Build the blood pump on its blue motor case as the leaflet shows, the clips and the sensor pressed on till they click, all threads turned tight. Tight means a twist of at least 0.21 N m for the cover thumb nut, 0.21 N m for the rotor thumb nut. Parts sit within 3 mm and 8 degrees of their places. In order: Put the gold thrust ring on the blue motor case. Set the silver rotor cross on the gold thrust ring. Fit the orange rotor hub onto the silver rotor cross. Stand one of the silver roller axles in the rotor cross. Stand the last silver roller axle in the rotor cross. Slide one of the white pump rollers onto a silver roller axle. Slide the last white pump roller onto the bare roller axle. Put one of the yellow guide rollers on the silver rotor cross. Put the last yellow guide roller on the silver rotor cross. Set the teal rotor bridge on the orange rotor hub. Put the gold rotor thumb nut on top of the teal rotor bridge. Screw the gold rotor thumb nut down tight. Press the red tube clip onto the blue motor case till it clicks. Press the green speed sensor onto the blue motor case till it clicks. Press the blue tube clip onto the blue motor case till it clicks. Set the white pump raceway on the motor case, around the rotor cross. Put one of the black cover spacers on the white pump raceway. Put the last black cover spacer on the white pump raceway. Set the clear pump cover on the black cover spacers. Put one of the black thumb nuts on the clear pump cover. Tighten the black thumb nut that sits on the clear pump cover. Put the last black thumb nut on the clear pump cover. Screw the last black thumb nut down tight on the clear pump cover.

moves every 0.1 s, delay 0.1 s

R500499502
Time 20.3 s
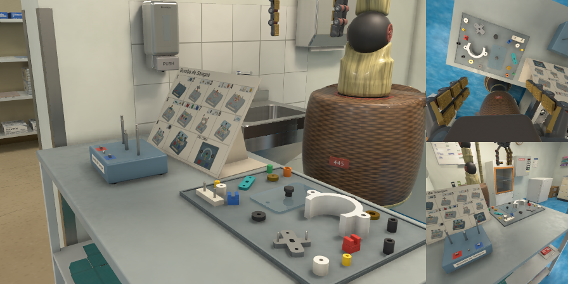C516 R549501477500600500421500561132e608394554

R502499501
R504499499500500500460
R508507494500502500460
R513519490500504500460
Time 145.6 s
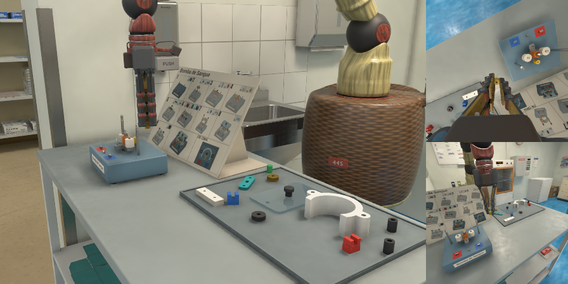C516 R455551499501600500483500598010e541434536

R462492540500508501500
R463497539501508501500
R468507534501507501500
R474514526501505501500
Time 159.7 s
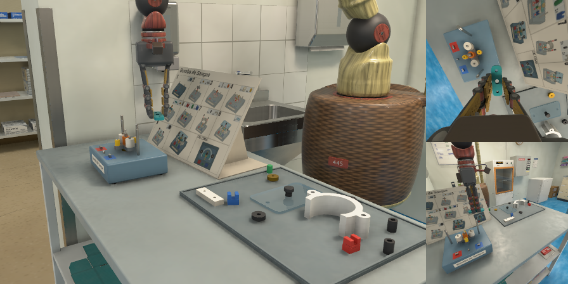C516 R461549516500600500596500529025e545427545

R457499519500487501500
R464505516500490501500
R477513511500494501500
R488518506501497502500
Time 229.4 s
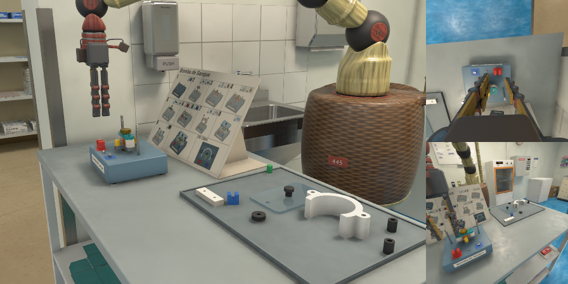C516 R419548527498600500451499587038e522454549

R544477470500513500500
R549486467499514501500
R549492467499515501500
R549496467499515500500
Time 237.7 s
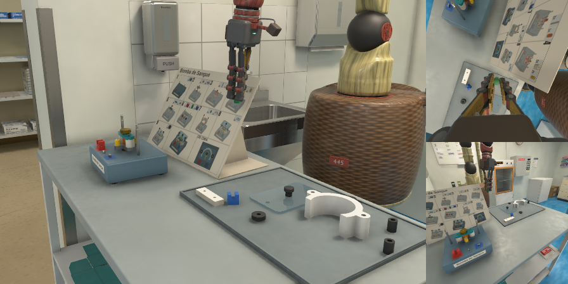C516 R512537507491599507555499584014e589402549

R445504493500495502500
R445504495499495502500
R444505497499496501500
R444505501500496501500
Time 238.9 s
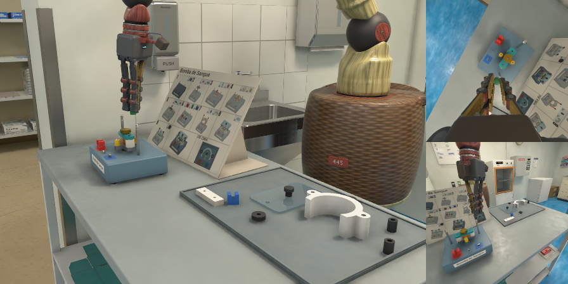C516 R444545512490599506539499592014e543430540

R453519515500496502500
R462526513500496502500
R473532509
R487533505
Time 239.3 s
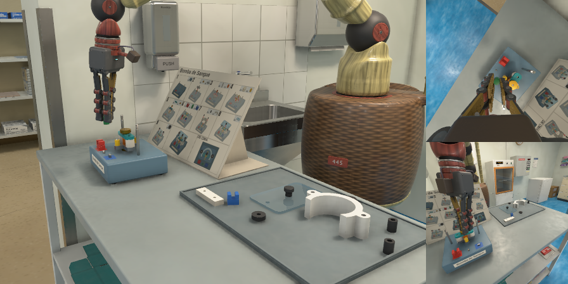C516 R425554517489599505534499594014e529446542

R497530502
R502522500
R502514500
R502507500
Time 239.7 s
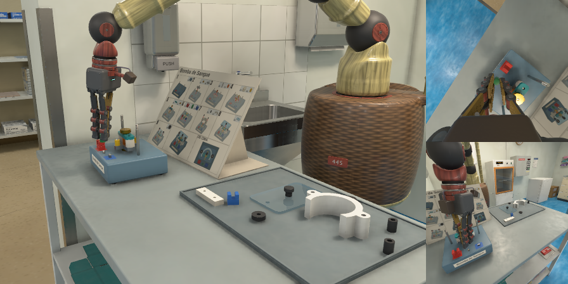C516 R423566518488599505534499594014e525455542

R502504500
hold
hold
hold
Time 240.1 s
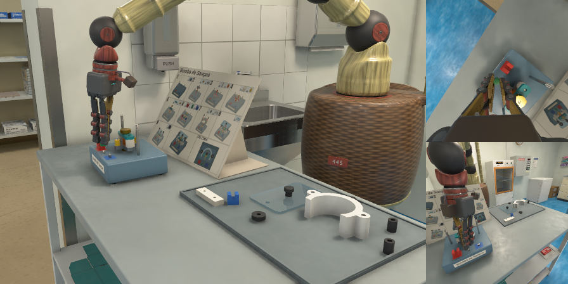C516 R423568518488599505534499594014e524456541

hold
hold
R502497500
hold
hold
R503498500
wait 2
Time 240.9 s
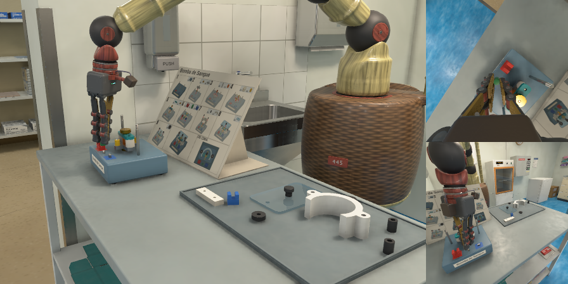C516 R423568518488599505534499594014e524456541

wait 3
R501503500
R501508500500499500500
R502510500
R501506500500500500500
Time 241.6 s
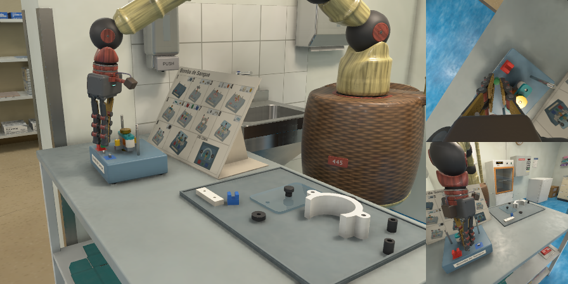C516 R423570518488599505534499594014e524457541

R502504500
R502503500
hold
R502499501
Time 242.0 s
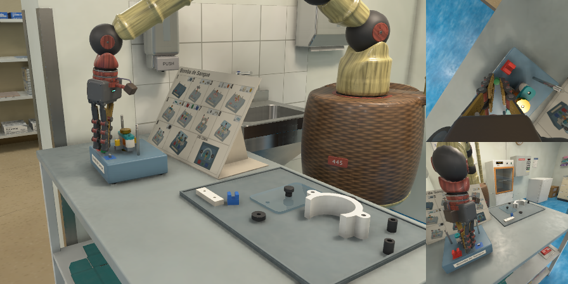C516 R423573518489599505534499594014e523459541

hold
hold
R502501500
R502505500
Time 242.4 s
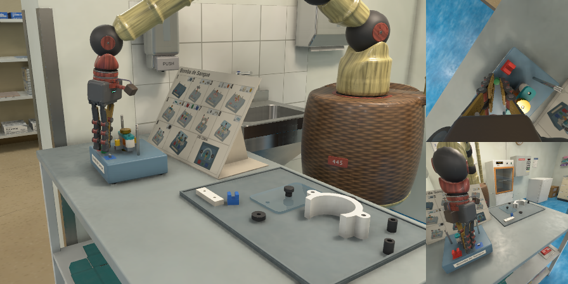C516 R423573518488599505534499594014e523459541

R502507500
R502509500
R502510500
hold
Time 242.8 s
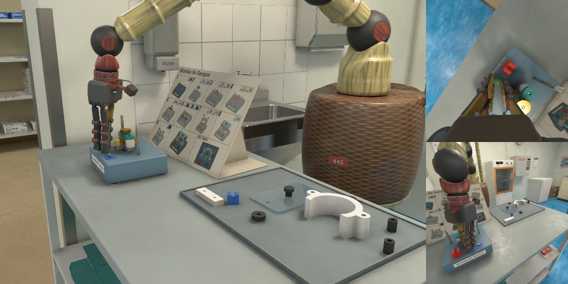C516 R423573518488599505534499594014e522460541

hold
R502505500
R502501500
R502498500
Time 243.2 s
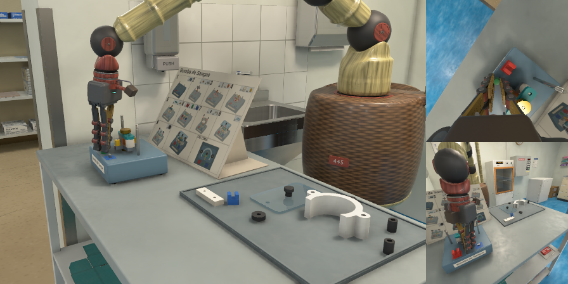C516 R423574518488599505534499594014e522461541

R502496500
R502495500
hold
hold
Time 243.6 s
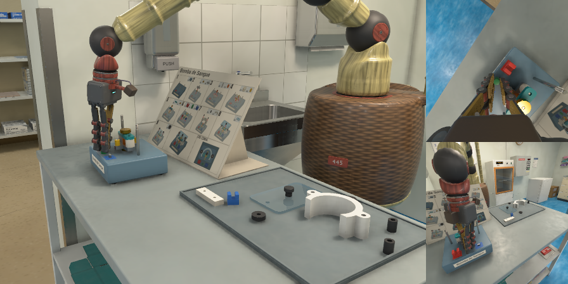C516 R423574518489599505534499594014e523460541

R502496500
R502498500500500500514
hold
hold
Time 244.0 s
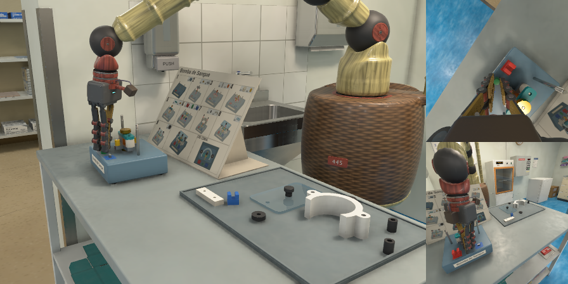C516 R423574518489599505534499594014e523459541

hold
hold
hold
hold
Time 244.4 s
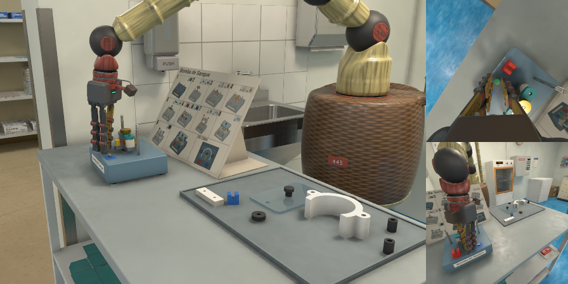C516 R423574518489599505534499594026e523460541

hold
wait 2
R502491501
R502483501
R501468500
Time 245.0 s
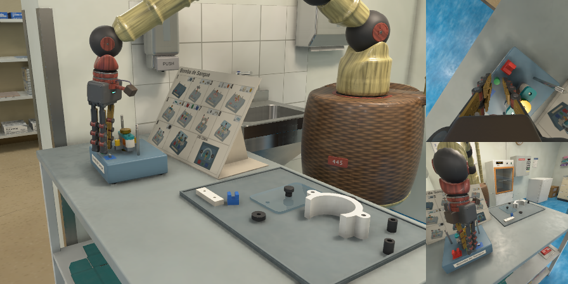C516 R423573518489599505534499594028e523459541

R502458500
R502450499
R506453498500499500508
R514462492500498499500
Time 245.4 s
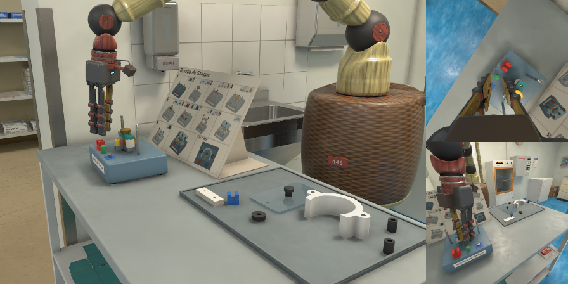C516 R423558518488599505534499594028e526451542

R524473485499497499500
R536486478499496498500
R545496473500495498500
R549505470500494498500
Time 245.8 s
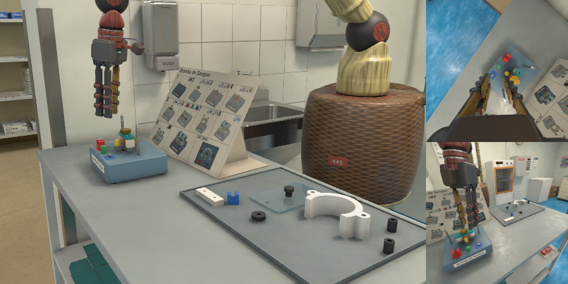C516 R429547514489599504531500595034e533441541

R550510470500493498500
R549514471499494497500
R548514471499494497500
R548515471499494497500
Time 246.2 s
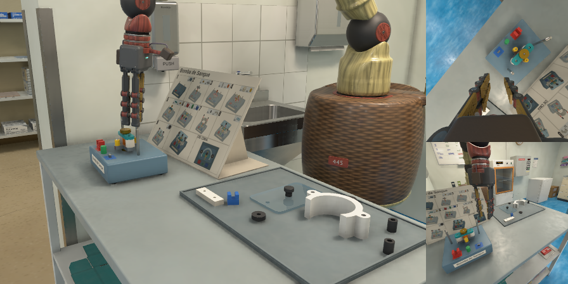C516 R451551500491600503521499598036e543433536

R548514470499494498500
R549514470499494498500
R549514471499493498500
R548514471499493497500
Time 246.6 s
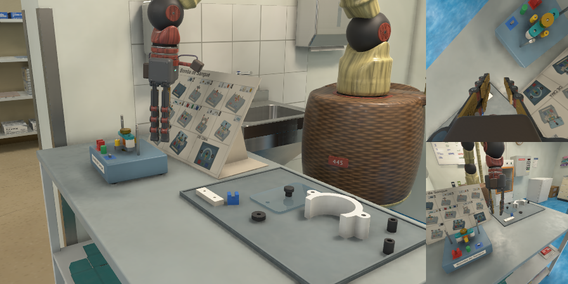C516 R470558488494600501513500599036e551430530

R548514471500494497500
R548515470500494497500
R548516470499494498500
R546517472499494498500
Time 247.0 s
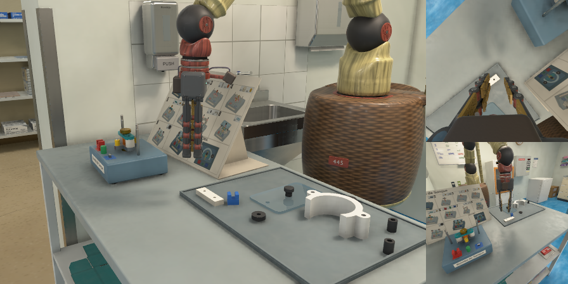C516 R489565476497600501504499600036e557429523

R543517475499494498500
R535518480500496498500
R525517485499498499500
R515516492499499499500
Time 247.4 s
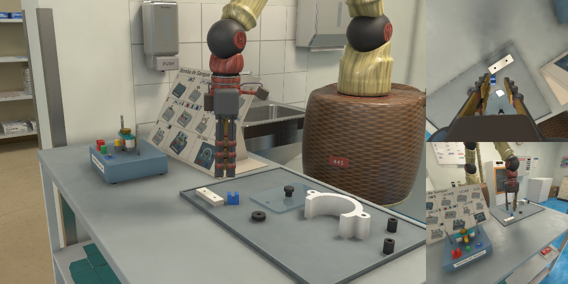C516 R506572465499600501496499600036e563430516

R507512498
R502507500
R500503501
hold
